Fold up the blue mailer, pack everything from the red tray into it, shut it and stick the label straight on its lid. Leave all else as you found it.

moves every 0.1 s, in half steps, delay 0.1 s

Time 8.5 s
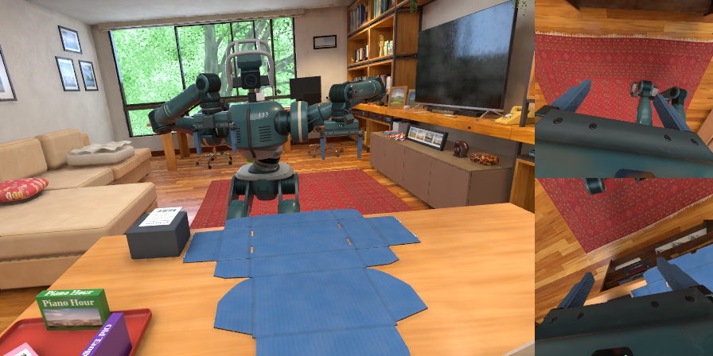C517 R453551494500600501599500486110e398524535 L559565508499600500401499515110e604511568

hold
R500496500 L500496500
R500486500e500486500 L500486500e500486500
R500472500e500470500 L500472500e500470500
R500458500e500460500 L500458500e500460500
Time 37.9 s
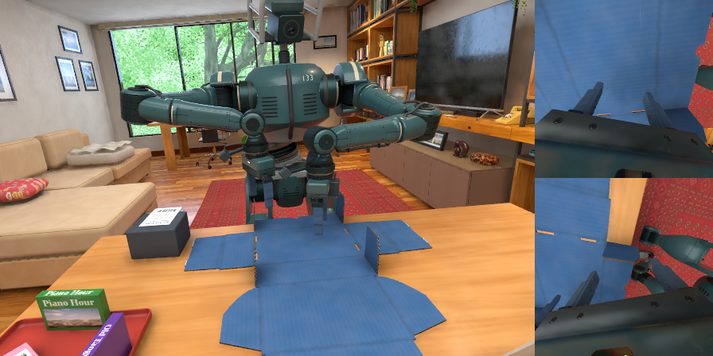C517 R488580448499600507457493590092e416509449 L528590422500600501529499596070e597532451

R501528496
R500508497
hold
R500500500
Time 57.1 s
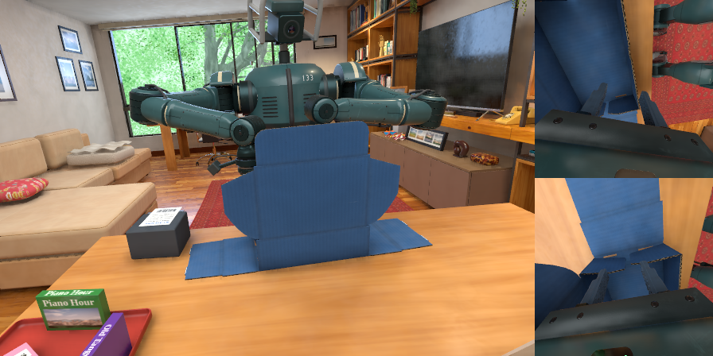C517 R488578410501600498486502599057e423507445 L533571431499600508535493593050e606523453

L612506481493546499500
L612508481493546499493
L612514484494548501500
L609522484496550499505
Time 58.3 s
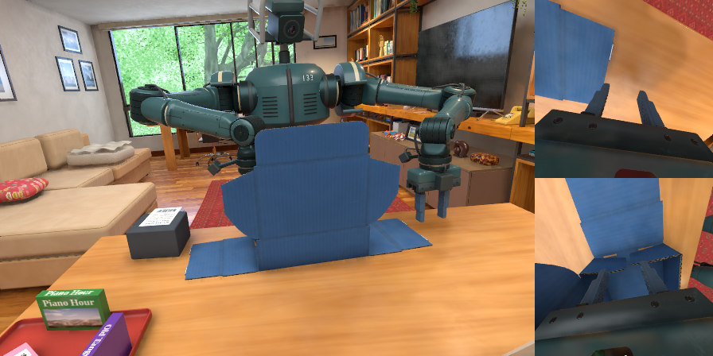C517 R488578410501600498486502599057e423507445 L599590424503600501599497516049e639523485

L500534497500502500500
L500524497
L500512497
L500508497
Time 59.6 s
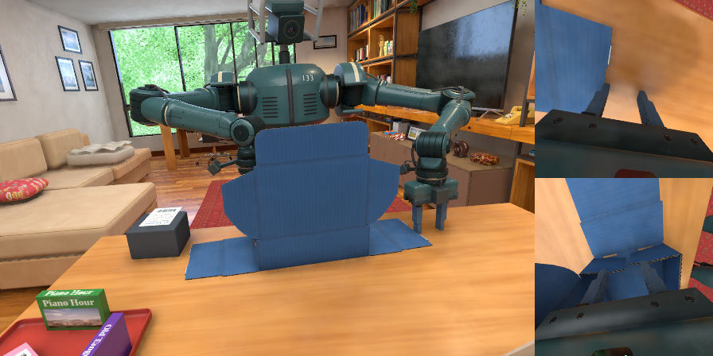C517 R488578410501600498486502599057e423507445 L596595424504600500599496514049e637524482

L491476498499500504500
L484464498498500519500
L474458495496500535500
L461466495486498550500
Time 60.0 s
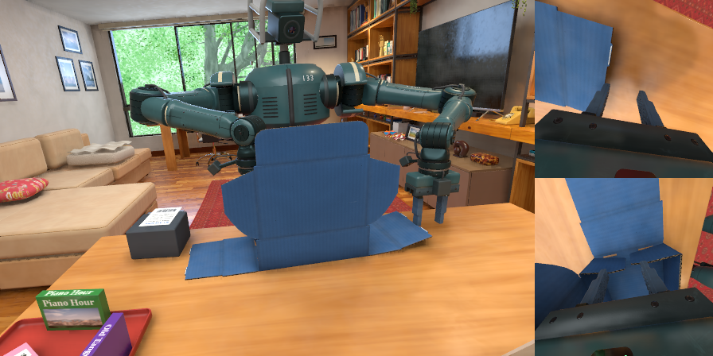C517 R488578410501600498486502599057e423507445 L594588424491600499599509515048e640522486

L449476493474496561500
L442486493469492568500
L439494493469490565500
L448496492471488559500
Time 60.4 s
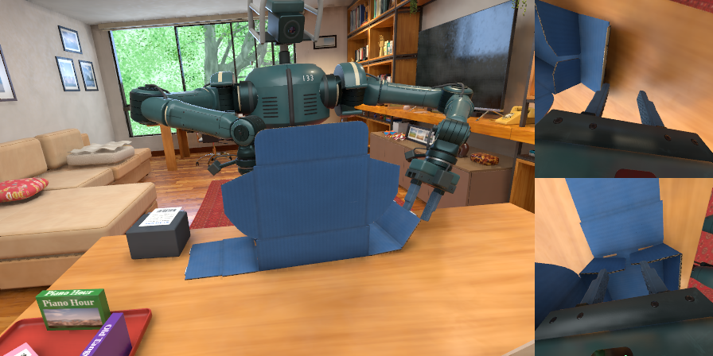C517 R488578410501600498486502599057e423507445 L583584422448582476582555512049e645522499

L451496492477486551503
L449484490484488536500
L442468490490494525514
L436470490497500523500
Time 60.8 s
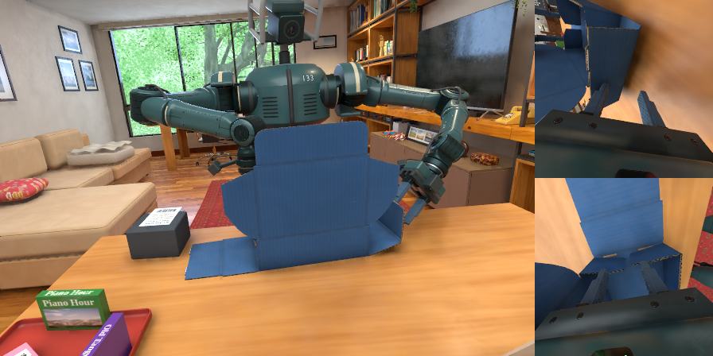C517 R488578410501600498486502599057e423507445 L572580420430560461562578509060e646525504

R495528503 L430482488499504524524
R495524503 L430494488500504523500
R495520503 L432498489499502517513
R495514503 L438502492500500500500e484506459
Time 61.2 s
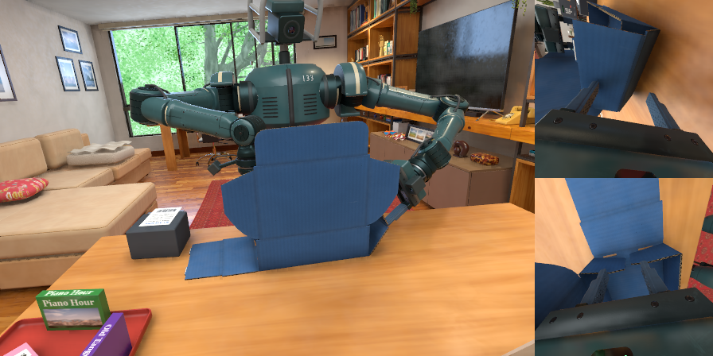C517 R488578410501600499486501599058e423507445 L558578418421548462549587508087e643530499

R495512503 L445504492501500486494e487476446
R495510503 L455502495501498476500
L466504498502496468500
L473508499501496463495
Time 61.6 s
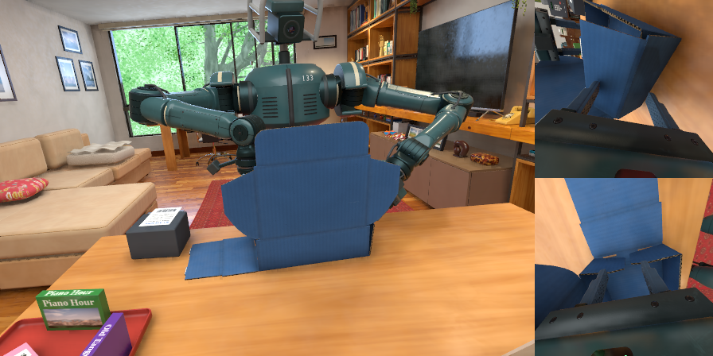C517 R488578410500600499486501599059e423507446 L546578417430559461561578509082e639525486

L477512497499494453500
L479516494498492445496e457496432
L486520492496490443500e446496427
L494522495496492443491e442494428
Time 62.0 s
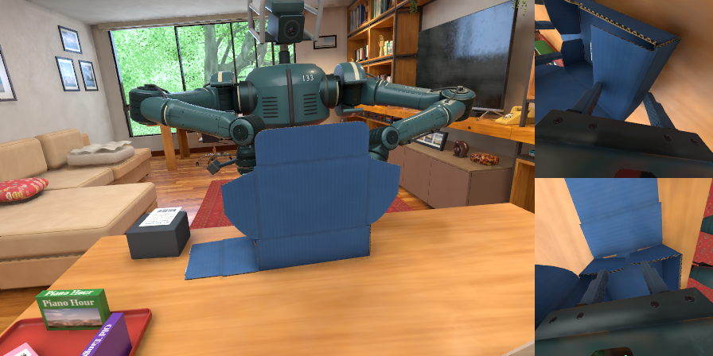C517 R488578410500600499486501599059e423507446 L542581416459581457586550512073e631523472

L502524497497494446500e441494436
L508526499500496452490
L512528501501498457488
L512526501501500463485
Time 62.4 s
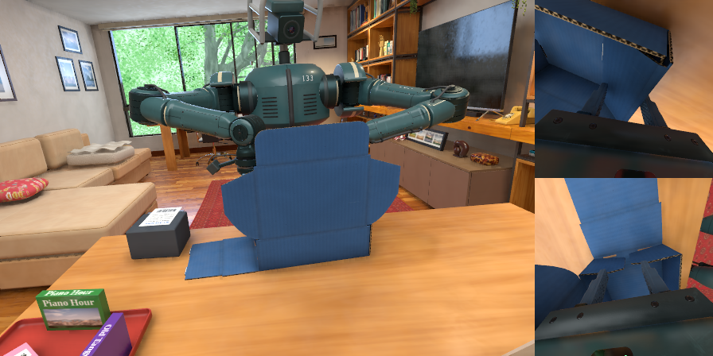C517 R487578410500600499486501599059e423507446 L543585416490589455597519514053e621522462

L513522500504500470500
L513518500504498475487
L507514501502500481500
L504506501503500487495
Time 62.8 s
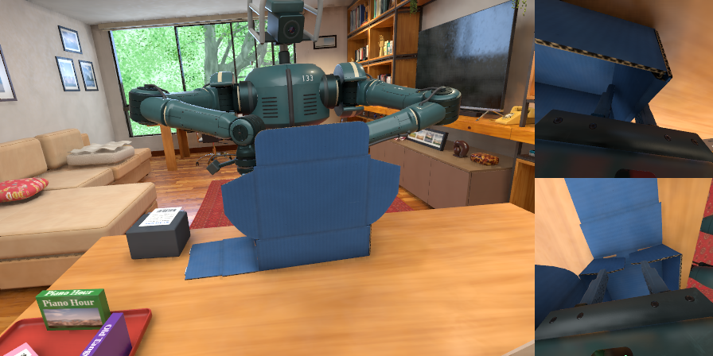C517 R487578410500600499486501599059e423507446 L546589416510590457599496515032e611522455

L504504501502500497500
L507502501499500507490
L512502501499500512490
L512502501500500510490
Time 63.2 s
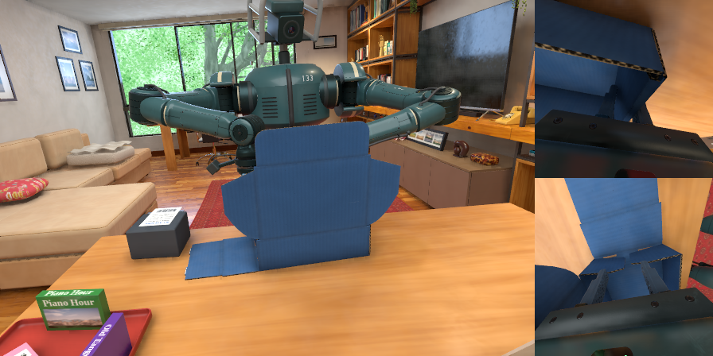C517 R487578410500600499486501599059e423507446 L546589417508590456599499514023e612522456

L507502501500500503490
L504502501500500500490
L503502500501500498491
L503504500501500498491
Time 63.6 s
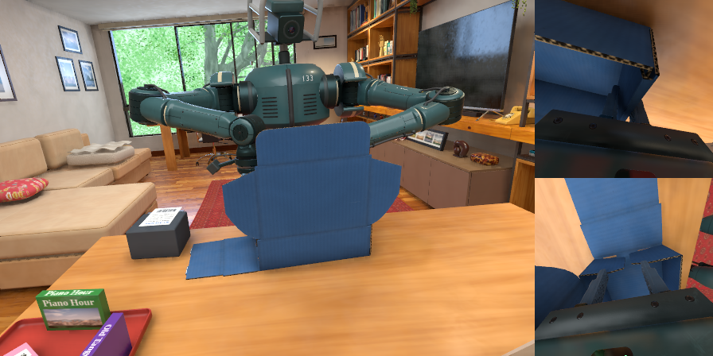C517 R488578411500600499486501599059e423507446 L548589417504590456599503514017e616522459

L503504500500500497491
L503504500500500497492
L500504500502500497492
L500504500502500497493
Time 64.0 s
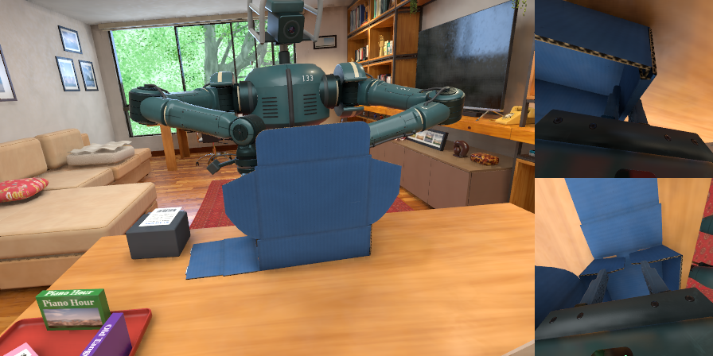C517 R488578411500600499486501599059e423507446 L548588417504590456599502515014e616522459

L500504500501500498493
hold
hold
hold
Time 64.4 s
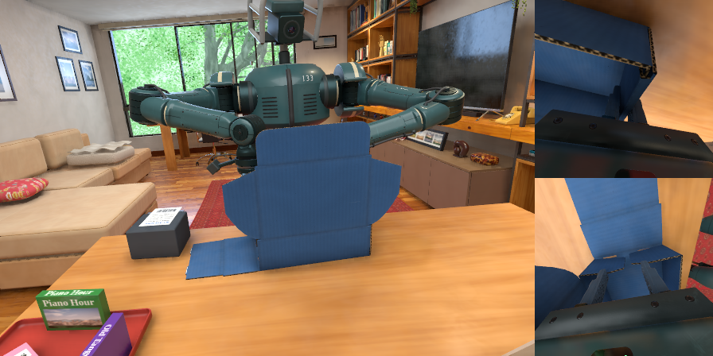C517 R488578411500600499486501599059e423507446 L548588417505590456599502515013e616522459

L496502499501500498514
L492502497501500498516e489494491
R499512502 L491498495
L494496498
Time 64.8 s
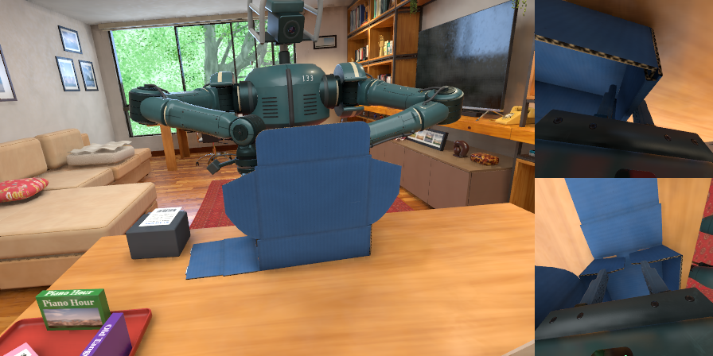C517 R488578411500600499486501599059e423507446 L547588417505590457599501515029e614521457

L500498500
L506498499500502500489
L507498501
L507498501500500500480
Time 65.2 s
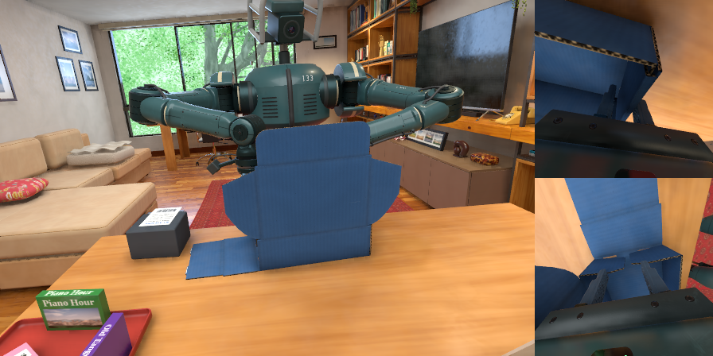C517 R488578411500600499486501599059e423507446 L548588417505590457599501514019e615521458

L506500499
L504500498
L504500498
hold
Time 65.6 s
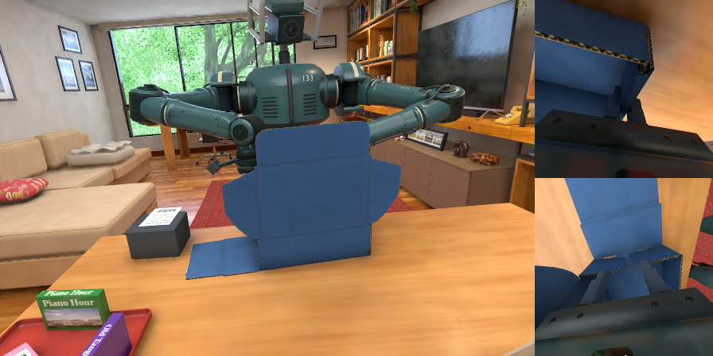C517 R488578411500600499486501599059e423507446 L548588417505590457599502514011e616521459

L503500500500500500494
hold
hold
hold
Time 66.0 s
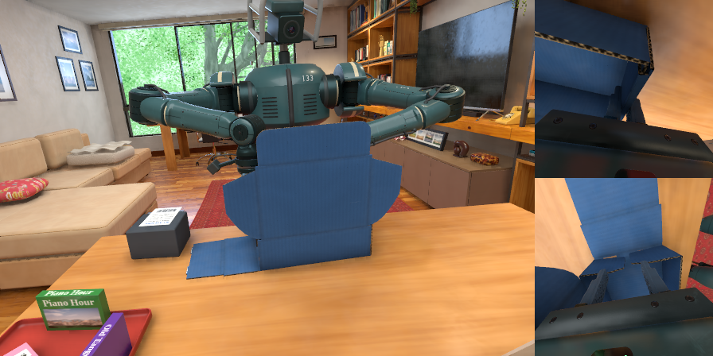C517 R488578411500600499486501599059e423507446 L549588417506590457599501515010e616521458

R497512500 L498508499499500502507
R494512501 L498516499500500500500
L498524499
R494512501 L498532499501500498507
L500534500503500500500
